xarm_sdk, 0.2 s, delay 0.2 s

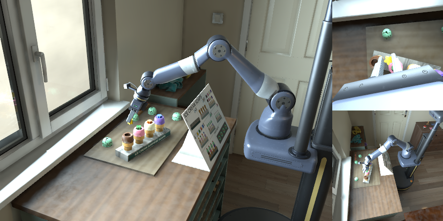R 712 214 185, 41 9 -91, 23 -97 1, 24. Base. Camera 34 1418 900, 34 -83 -44, -92 -39 2
arm.set_servo_cartesian([711.7, 214.1, 184.7, 179.6, -25.0, 13.7])
arm.set_gripper_position(185)
base.move(0.0, 0.0, 0.0)

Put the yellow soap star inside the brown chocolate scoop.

arm.set_servo_cartesian([696.4, 272.2, 167.7, 179.7, -25.0, 17.9])
arm.set_gripper_position(159)
base.move(0.0, 0.2, 0.0)
